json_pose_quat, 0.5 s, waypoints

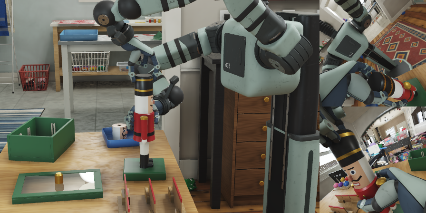R 464 100 157, 26 93 -25, 96 -27 1, 54, tips 13 5 105, 18 72 105, 3 72 105, -10 72 102. L 463 100 283, -1 0 -100, 99 14 -1, 50, tips 15 -8 104, 21 -70 106, 5 -71 105, -9 -37 47. Base. Camera 839 1337 530, -31 -92 -25, -95 32 0
{"right": {"position": [0.464, 0.100, 0.157], "rotation": [0.368, -0.628, -0.481, -0.489], "gripper": 0.054, "thumb": [0.013, 0.005, 0.105], "index": [0.018, 0.072, 0.105], "middle": [0.003, 0.072, 0.105], "ring": [-0.010, 0.072, 0.102]}, "left": {"position": [0.463, 0.100, 0.283], "rotation": [0.004, -0.656, -0.755, 0.003], "gripper": 0.050, "thumb": [0.015, -0.008, 0.104], "index": [0.021, -0.070, 0.106], "middle": [0.005, -0.071, 0.105], "ring": [-0.009, -0.037, 0.047]}, "base": [0.000, 0.000, 0.000]}

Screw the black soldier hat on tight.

{"right": {"position": [0.451, 0.062, 0.177], "rotation": [0.368, -0.628, -0.482, -0.488], "gripper": 0.071, "thumb": [0.013, -0.004, 0.104], "index": [0.018, 0.082, 0.105], "middle": [0.003, 0.083, 0.105], "ring": [-0.010, 0.082, 0.102]}, "left": {"position": [0.460, 0.122, 0.333], "rotation": [-0.035, -0.569, -0.822, -0.009], "gripper": 0.065, "thumb": [0.013, 0.001, 0.104], "index": [0.020, -0.079, 0.105], "middle": [0.006, -0.081, 0.105], "ring": [-0.009, -0.035, 0.053]}}
